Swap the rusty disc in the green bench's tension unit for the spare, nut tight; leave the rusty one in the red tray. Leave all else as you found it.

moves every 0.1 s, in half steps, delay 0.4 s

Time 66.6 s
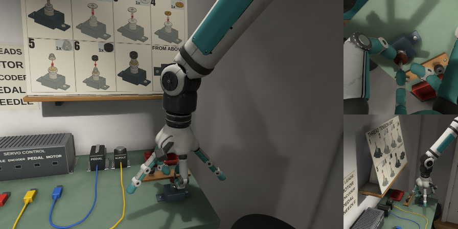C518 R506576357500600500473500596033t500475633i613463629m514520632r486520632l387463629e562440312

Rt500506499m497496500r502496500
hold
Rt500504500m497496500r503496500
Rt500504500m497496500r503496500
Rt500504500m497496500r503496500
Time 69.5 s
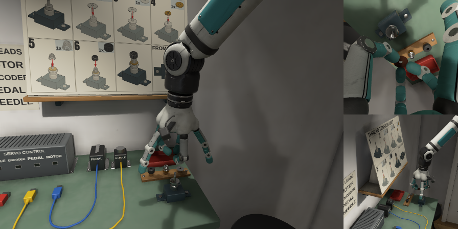C518 R505564367495599511466488593019t500483633i589471645m510514633r489514633l410471645e567435310

R488546581524484512500
R491552563517490509500
R495550542510494504500
R498540522
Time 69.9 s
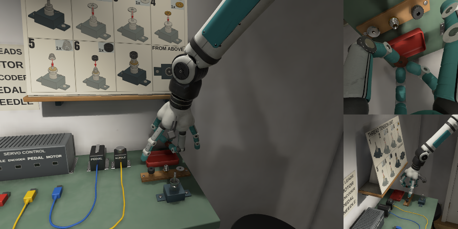C518 R501568389482594530454465582019t500483633i589471645m510514633r489514633l411471646e567439316

R499522506
hold
hold
hold
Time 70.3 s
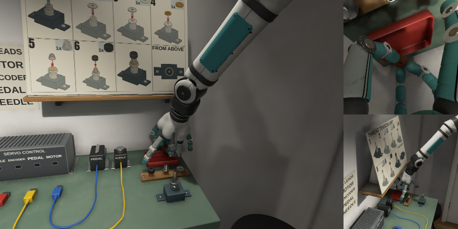C518 R499577401476590537451455575019t500483633i589471645m510514633r489514633l411471646e564449324

Rt500507495m496495496r504495496l500500499
Rt500502499m499498499r501498499l500500499
Rt500499500m500501500r500501500l499500500
Rl499500500
Rt500499500m501501500r499501500
Rt500497500i508498496m502502500r498503500l493498496
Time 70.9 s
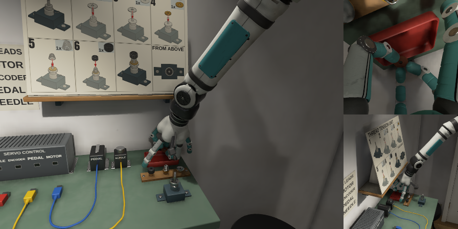C518 R499580402475589538451455574019t500483633i589471645m510514633r489514633l411471646e563451325

Rt500494500i513496493m504505500r496505500l487495492
Ri513496492l487495492
Ri513496491l487496491
Ri511496492l489497491
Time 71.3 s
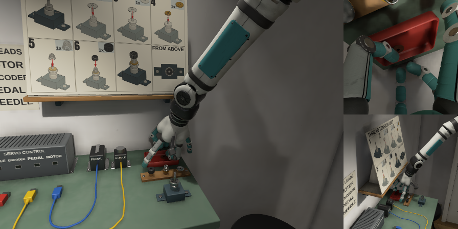C518 R499580402475589538451455574020t500482633i589471645m510515633r489515633l410471645e563451325

R502494498i508497494
R506480491498502500500i505498496l495498496
R511464482494506499500
R523456461483512493500
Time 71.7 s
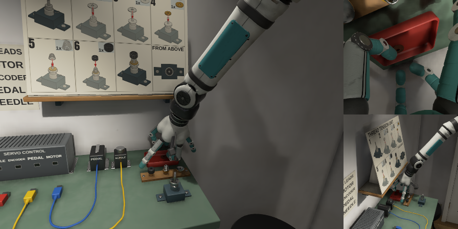C518 R499580402475589538451455574032t500476633i604466637m514519633r486519633l396466637e563451325

R534462443470520487500i501500499
R541480430459530481500
R541502428451534477500
R532522443459528481500i502499498
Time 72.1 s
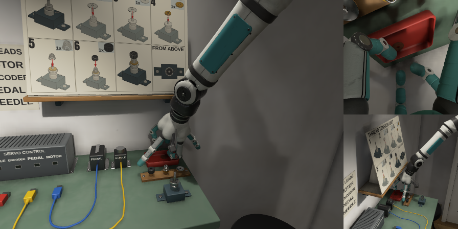C518 R500577401476590537452456576033t500476633i612463630m514520633r485520633l388464630e564448324

R523536463470520487500
R514538480483510493500
R507534493i501500499
R503530496
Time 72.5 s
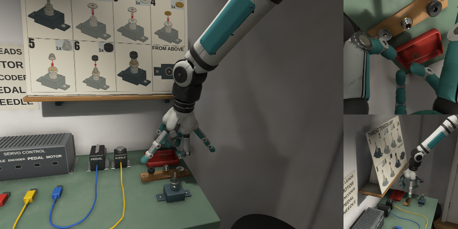C518 R508573387493599514465485592033t500476633i611464631m514520633r485520633l388463629e566445321

R500528498
R500516498
R502504498i502499498
hold
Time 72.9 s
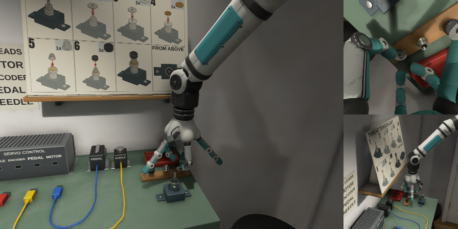C518 R511580382500600500473500596033t500476633i613463629m514520633r485520633l388463629e563451325

hold
Rt500502500m499498500r502498500
Rt500505500m497495500r503496500
Rt500505500r503495500
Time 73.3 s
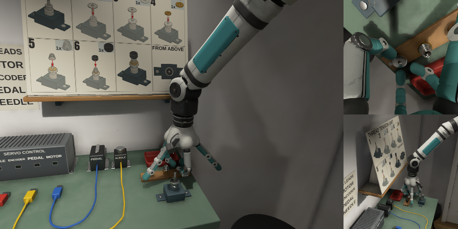C518 R511585382500600500473500596033t500476633i611464631m514520633r485520633l388463629e562453326

Rt500505499m497495499r503495499
Rt500505499m497495499r504495499
Rt500505500m497496500r504496500
Rt500500499m499500500r501500500
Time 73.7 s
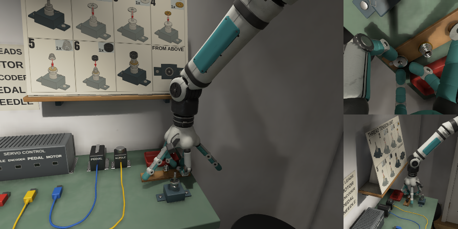C518 R511585382500600500473500596026t500479633i613463629m513517633r487518633l388463629e562453326

Rt500503497i498501501m498498497r502497497l502501502
Ri497501503l504501503
R501490496t500505497i496501503m497496497r503496497l504501504
R503482496i498501502l505502504
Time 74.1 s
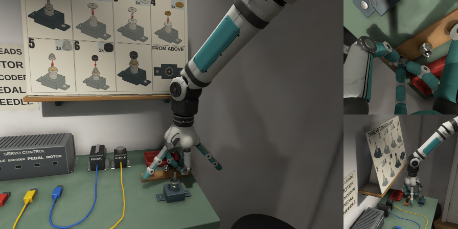C518 R511584382500600500473500596019t500483634i613463629m510514634r490514634l388463629e562453326

R502476498t500506497i498501502l506502505
R502476498t500506496i495502504m496495497r504495496
R501468494t500507495i496501503m496495496r504494496l506502504
R500456488
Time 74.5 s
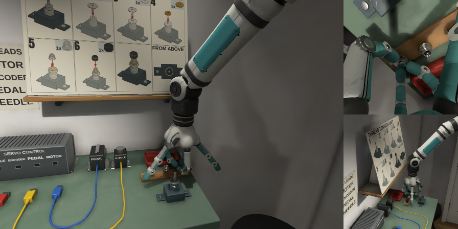C518 R511584382500600500473500596019t500482633i608464633m510514633r490514633l391464633e562453326

R496444475t500508494i496501503m496494495r505493495l505502503
R493442458i495502504m495493495l506502504
R490448439
R486460427t500509493i497501502m495492494r505492493l506502503
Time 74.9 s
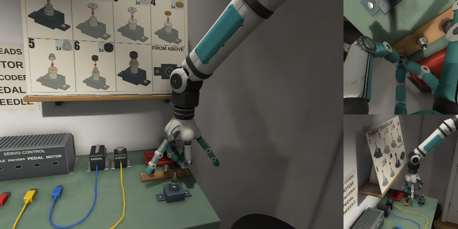C518 R511578381500600500473500596019t500483633i604466636m510514633r490514633l398467638e564449324

R487476423
R488492429t500510493l504501502
R491506446i498501501l503501502
R494516464
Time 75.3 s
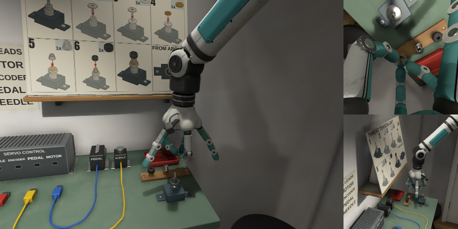C518 R509567371500600500473500596019t500483633i600468640m510514633r490514633l404469642e566441317

R499518482i497501502
R503516494i496501502
R502508498
hold
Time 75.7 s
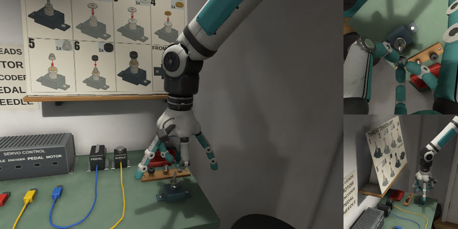C518 R506566358500600500473500596019t500483633i598468641m510514633r490514633l409471644e566436310

Ri498501501l501500500
hold
Ri497501501r505492494
R502500500
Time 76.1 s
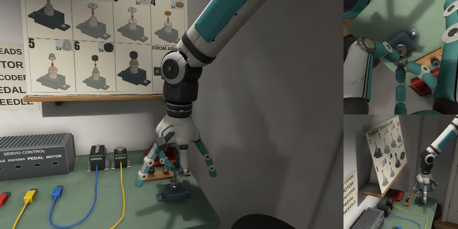C518 R506569357500600500473500596019t500483633i593470643m510514633r490514633l410471645e564437310

R502502500
R502506500
R502508498
R502508498
R500508498
R500510498
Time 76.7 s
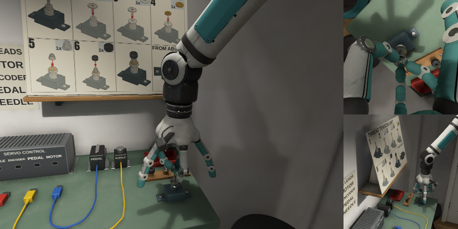C518 R506570357500600500473500596019t500483633i590471645m510514633r490514633l411471645e564437310

R502510498
R502510498
R502510498
R502508498
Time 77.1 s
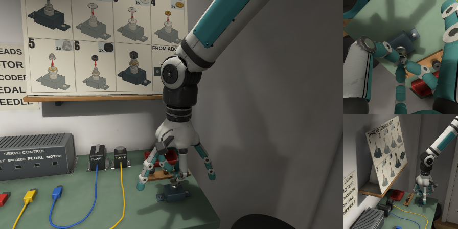C518 R506572357500600500473500596019t500483633i590471645m510514633r490514633l411471645e563438311

R502508498
R502510498
R500510498
hold
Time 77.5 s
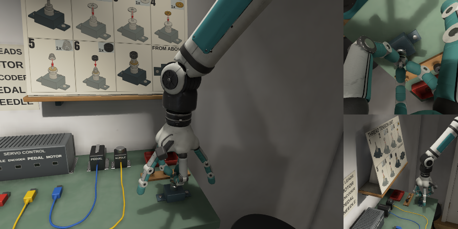C518 R506575357500600500473500596019t500483633i590471645m510514633r490514633l411471645e562440312

R502498498
hold
hold
hold
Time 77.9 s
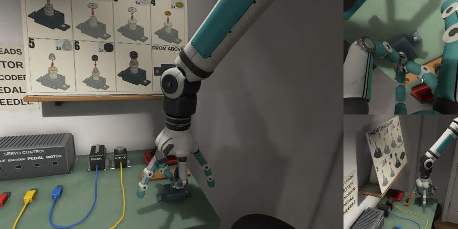C518 R506577357500600500473500596019t500483633i590471645m510514633r490514633l411471645e562441312

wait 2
Rt500509493i499500500m496493494r504493494
Rt500504497m498497498r502497498
Rt500499500i501500500m500500501r500500501
Ri501500500m500501500r500501500
Rt500499500m501501500r499501500
Rt500498500m501502500r499502500
Rt500496500i510497494m503504500r497503500l489497494
Rt500495499i515495491m503505499r497504499l487496492
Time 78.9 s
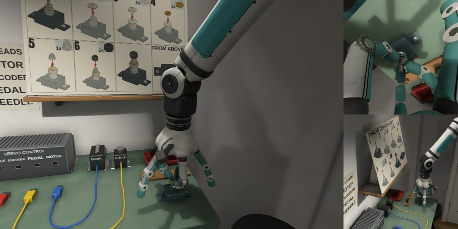C518 R506577357500600500473500596019t500482633i590471645m510514634r490514634l411471645e562441312

Ri516495490l487496492
Ri513496491m501502500l488496492
Ri508497493l491497494
R500486498i505498495l492497494
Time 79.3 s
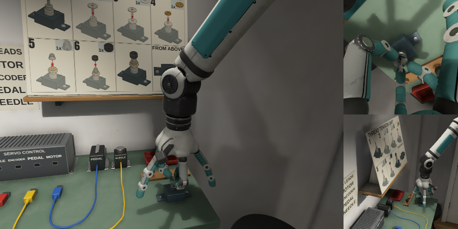C518 R506577357500600500473500596025t500479633i595469642m512516633r488516633l406469643e562441312

R500470498l495498496
R502460498i502499498
R502458498i502499498
R498462510l499500499
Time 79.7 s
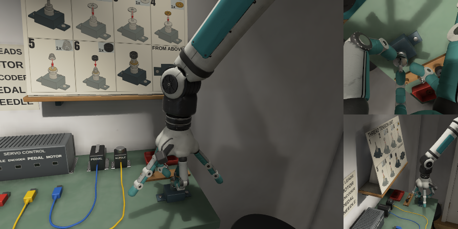C518 R506577357500600500473500596031t500476632i610464632m514519633r486519632l391465633e562441312

R493466527i504499496
R488482549
R484498566i503499498
R482518570
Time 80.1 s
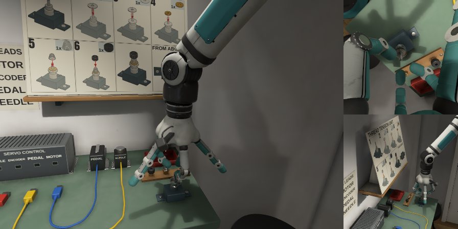C518 R506569357500600500473500596031t500476632i608465633m514519633r486519632l388463630e564437310

R484532566i504499496
R488542549
R493544529
R498542512
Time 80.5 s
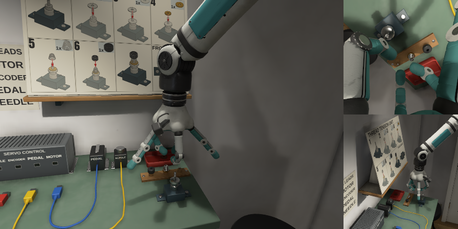C518 R503566367500600500473500596031t500476632i609465633m514519633r486519632l387463629e564440314

R502538502
R502538498
R500536498
R501524496
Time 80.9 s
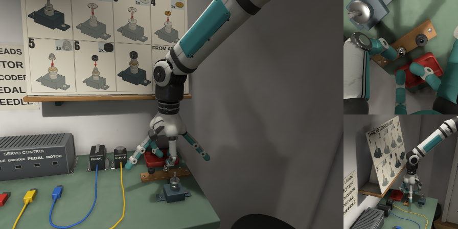C518 R500576379500600499473501596031t500476632i613464629m514519633r486519632l387463629e560451322

R500508498
hold
hold
R503498496m500499499
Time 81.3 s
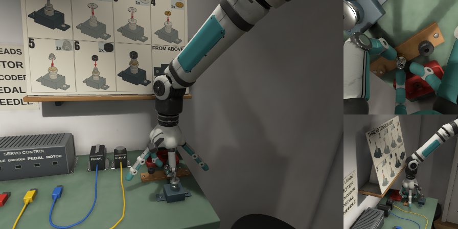C518 R500584379500600500473500596031t500476632i613464629m514519633r486519632l387463629e558456324

Rt500504500m498496499r503497500
Rt500505500m497496500r503496500
Rm497496500r503496500
Rt500504500m497496500r503496500
Rt500504500m497496500r503496500
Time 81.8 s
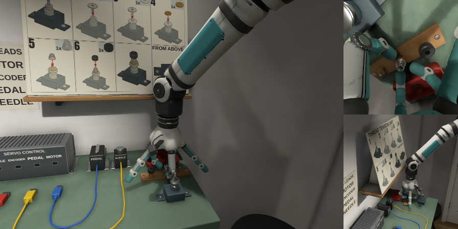C518 R500585379500600500473500596031t500476632i613464629m514519633r486519632l387463629e557457324

Rt500504500m497496500r503496500
Rt500504500m497496500r503496500
Rt500502498i499500501m499498498r501498498l501500501
Rt500503497i496501504m498498497r502498497l504501504
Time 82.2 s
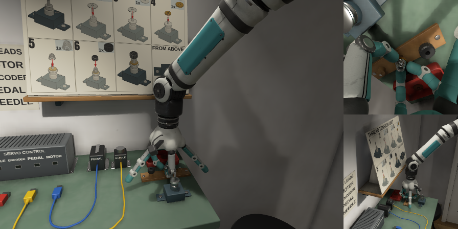C518 R500585379500600500473500596019t500482632i613464629m510514633r490514633l387463629e557457324

Ri495502504l505502504
R502494498i495502505l503501503
R502484498i495501504m498497498r502497498l503501503
R500476498t500505497i495502504m498496497r503496497l505502504
